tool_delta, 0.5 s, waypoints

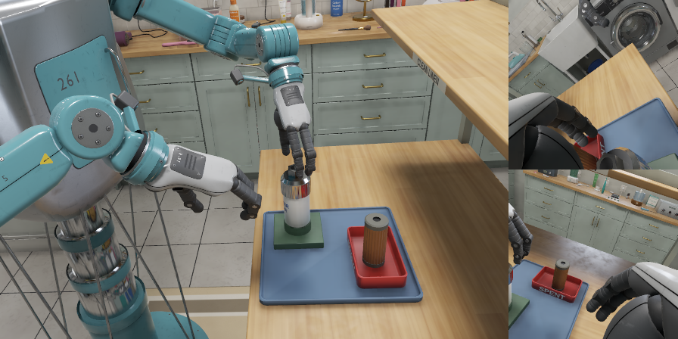R -78 344 481, 7 91 40, 99 0 -16, 55, tips 15 12 124, 21 82 125, 4 82 125. L 41 392 682, 2 100 -2, -27 3 96, 75, tips 15 -2 125, 21 -92 126, 4 -91 126. Base. Camera 1378, -5 51 86, 100 9 0

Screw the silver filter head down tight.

R500500500500500500501t500500500i500500500m500500500 L501538472518494467501t500500500i500500500m500500500 B500500500
